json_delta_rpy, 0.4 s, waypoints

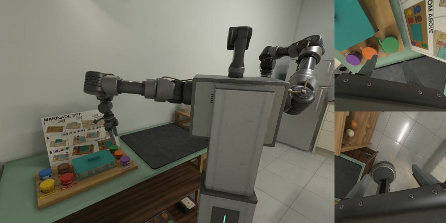R 561 -279 1179, 0 0 -100, 0 -100 0, 110. L 159 669 908, 5 -20 -98, 97 25 0, 66. Base. Camera -736 129 1402, 93 20 -30, 22 -98 3

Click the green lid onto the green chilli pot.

{"right": {"position": {"x": -0.2, "y": -1.0, "z": -0.1}}, "left": {"position": {"x": 55.0, "y": -78.8, "z": 10.9}, "rotation": {"roll": 5.9, "pitch": 1.6, "yaw": 0.1}, "grip": 0.84}}
